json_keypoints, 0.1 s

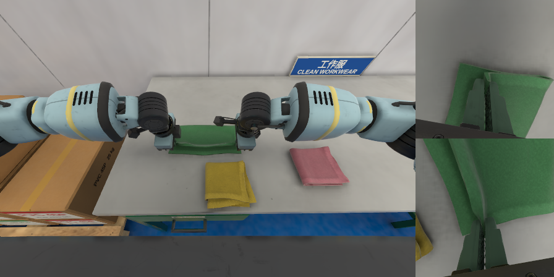R 516 -116 835, 26 -1 -97, 97 0 26, 4. L 517 132 835, 26 0 -96, 96 2 26, 4. Base. Head 0 52. Camera 202 0 1266, 62 0 -79, 0 -100 0
{"right": {"points": [485.3, -115.3, 951.1, 504.6, -115.9, 832.1, 527.8, -115.9, 838.3]}, "left": {"points": [485.6, 131.5, 951.0, 528.8, 131.7, 838.4, 505.5, 131.3, 832.1]}, "base": [0.0, 0.0, 0.000], "head": [0.000, 0.908]}

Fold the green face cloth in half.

{"right": {"points": [484.9, -115.3, 951.6, 495.4, -116.0, 830.4, 533.3, -115.8, 840.0]}, "left": {"points": [484.8, 131.5, 951.5, 531.4, 131.8, 839.5, 498.3, 131.2, 831.0]}}
